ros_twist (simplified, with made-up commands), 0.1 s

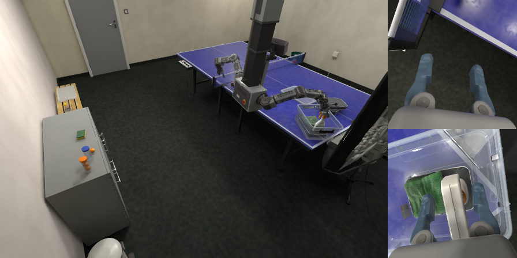R 575 -418 162, 47 -18 -87, -35 -94 0, 57. L 61 646 138, 40 15 -91, 36 -93 0, 57. Base. Camera -1094 -1364 1227, 28 71 -65, 93 -36 1

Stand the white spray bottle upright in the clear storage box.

right_twist: {linear: {x: -0.010, y: 0.004, z: 0.009}, angular: {x: 0.00, y: 0.00, z: 0.00}}
right_gripper: {position: 0.057}
left_twist: {linear: {x: 0.000, y: 0.000, z: 0.000}, angular: {x: 0.00, y: 0.00, z: 0.00}}
left_gripper: {position: 0.057}
cmd_vel: {linear: {x: 0.000, y: 0.000}, angular: {z: 0.00}}
